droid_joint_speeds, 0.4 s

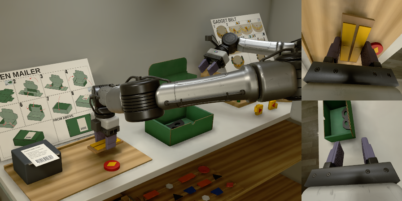R joints 68 34 -68 69 120 -66 -67, 642 -128 202, 0 83 -56, 100 -2 -3, 44. L joints 73 52 -92 72 85 -72 -66, 583 434 57, 0 0 -100, -100 -7 0, 49. Torso joints 479. Base. Camera -373 1031 673, 71 -59 -38, -63 -77 2

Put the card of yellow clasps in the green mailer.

[0.00, 0.00, 0.00, 0.00, 0.00, 0.00, 0.00, 0.53, 0.17, 0.00, 0.06, 0.42, -0.05, -0.26, 0.39, 0.58, 0.000, 0.000, 0.000, 0.000]
